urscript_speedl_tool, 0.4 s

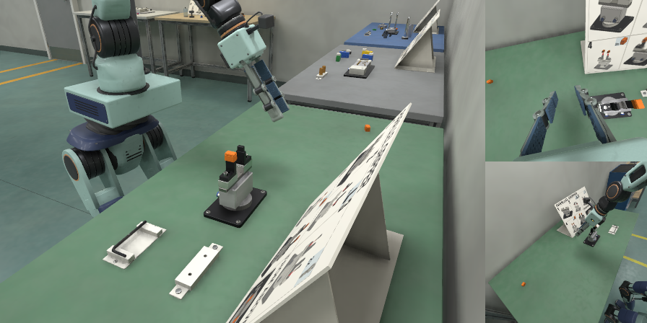R 77 267 746, 51 84 -20, -35 -1 -94, 43. Base. Camera 455, 0 48 88, 100 0 0

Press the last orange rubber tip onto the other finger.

speedl(in_tool([0.089, -0.252, 0.092, 0.08, -0.01, -0.13]), a=5)
rq_move(175)
set_base([0.000, 0.000, 0.000])
